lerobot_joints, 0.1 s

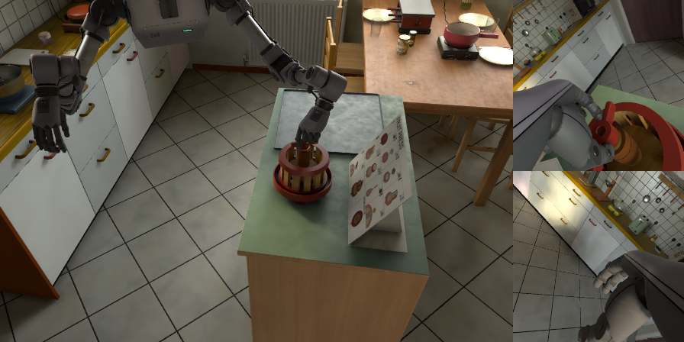R joints 24 36 124 31 -107 26, 500 -401 1168, 0 0 -100, 99 -17 0, 60, tips 15 9 125, 24 84 126, 5 84 125, -14 84 121, -36 84 110. L joints 29 31 87 63 -95 -46, 552 371 1015, -3 -5 -100, -57 82 -2, 18, tips 16 -24 124, 22 -69 125, 5 -44 66, -12 -41 59, -27 -38 54. Torso joints 784. Base. Camera 1613 -79 1929, -72 18 -67, 27 96 -3
{"right_j1.pos": 24.2, "right_j2.pos": 36.2, "right_j3.pos": 124.0, "right_j4.pos": 30.9, "right_j5.pos": -107.1, "right_j6.pos": 26.2, "right_grip.pos": 62, "right_thumb_x.pos": 15.1, "right_thumb_y.pos": 9.0, "right_thumb_z.pos": 124.8, "right_index_x.pos": 23.8, "right_index_y.pos": 83.8, "right_index_z.pos": 125.7, "right_middle_x.pos": 5.0, "right_middle_y.pos": 84.0, "right_middle_z.pos": 125.3, "right_ring_x.pos": -14.1, "right_ring_y.pos": 84.3, "right_ring_z.pos": 121.3, "right_little_x.pos": -35.9, "right_little_y.pos": 84.4, "right_little_z.pos": 109.6, "left_j1.pos": 28.8, "left_j2.pos": 30.8, "left_j3.pos": 87.4, "left_j4.pos": 63.1, "left_j5.pos": -94.5, "left_j6.pos": -46.5, "left_grip.pos": 18, "left_thumb_x.pos": 16.5, "left_thumb_y.pos": -23.5, "left_thumb_z.pos": 123.6, "left_index_x.pos": 22.4, "left_index_y.pos": -68.8, "left_index_z.pos": 124.8, "left_middle_x.pos": 5.0, "left_middle_y.pos": -43.7, "left_middle_z.pos": 66.4, "left_ring_x.pos": -11.6, "left_ring_y.pos": -41.1, "left_ring_z.pos": 58.5, "left_little_x.pos": -27.3, "left_little_y.pos": -38.5, "left_little_z.pos": 53.9, "t1.pos": 783.7, "forward.pos": 0.0, "left.pos": 0.0, "turn_left.pos": 0.0}

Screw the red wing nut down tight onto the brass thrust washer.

{"right_j1.pos": 24.1, "right_j2.pos": 36.4, "right_j3.pos": 124.1, "right_j4.pos": 31.1, "right_j5.pos": -107.1, "right_j6.pos": 26.4, "right_grip.pos": 62, "right_thumb_x.pos": 15.2, "right_thumb_y.pos": 8.8, "right_thumb_z.pos": 124.8, "right_index_x.pos": 24.0, "right_index_y.pos": 83.9, "right_index_z.pos": 125.7, "right_middle_x.pos": 5.0, "right_middle_y.pos": 83.3, "right_middle_z.pos": 125.3, "right_ring_x.pos": -14.3, "right_ring_y.pos": 83.6, "right_ring_z.pos": 121.3, "right_little_x.pos": -36.0, "right_little_y.pos": 84.2, "right_little_z.pos": 109.7, "left_j1.pos": 30.4, "left_j2.pos": 30.9, "left_j3.pos": 85.0, "left_j4.pos": 67.8, "left_j5.pos": -98.8, "left_j6.pos": -67.0, "left_grip.pos": 19, "left_thumb_x.pos": 14.2, "left_thumb_y.pos": -22.5, "left_thumb_z.pos": 124.1, "left_index_x.pos": 22.4, "left_index_y.pos": -69.3, "left_index_z.pos": 125.4, "left_middle_x.pos": 5.0, "left_middle_y.pos": -43.7, "left_middle_z.pos": 69.0, "left_ring_x.pos": -11.5, "left_ring_y.pos": -41.1, "left_ring_z.pos": 61.1, "left_little_x.pos": -27.3, "left_little_y.pos": -38.2, "left_little_z.pos": 55.2, "t1.pos": 783.7, "forward.pos": 0.1, "left.pos": -0.1, "turn_left.pos": 0.0}
